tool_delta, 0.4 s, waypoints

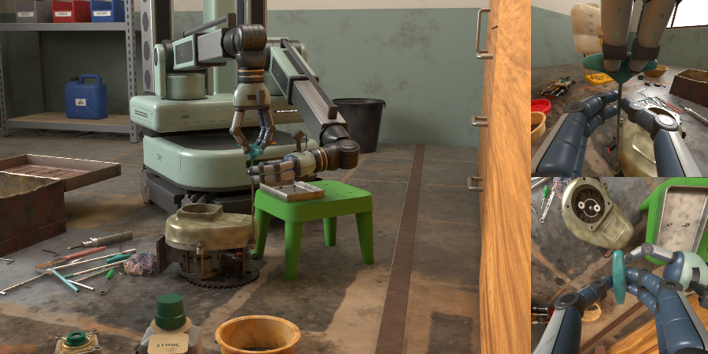R -30 246 1485, 2 100 0, 84 -2 53, 12, tips 0 -15 146, 12 14 146, -12 14 147. L -23 309 1489, -92 11 -39, -39 0 92, 1, tips 0 9 146, 12 -8 147, -12 -9 146. Camera 585, 0 21 98, 100 0 0

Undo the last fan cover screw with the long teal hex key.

R500500479501501521514t500494500i500508500m500507500 L500500500500500500499t500495498i500504498m500503499
